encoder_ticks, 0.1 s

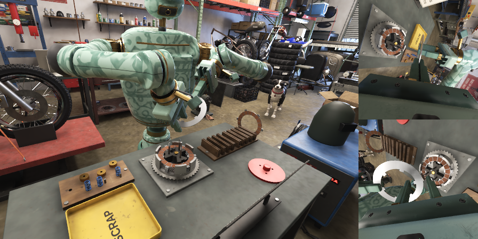R joints 99 30 -89 75 -86 101 -29, 510 -85 1062, -30 49 -82, 58 -59 -57, 40. L joints 85 38 -71 128 -138 68 106, 454 -9 1116, 43 -69 -58, 30 -50 81, 2. Torso joints 332. Base. Camera 951 -299 1304, -81 39 -43, 40 91 6
3171,2386,1040,2903,1065,3201,1715,40,3013,2480,1239,3499,476,2817,3251,2,332,0,0,2048

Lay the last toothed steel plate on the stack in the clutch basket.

3170,2386,1040,2901,1065,3201,1713,40,3012,2480,1240,3500,476,2816,3252,0,332,0,0,2048
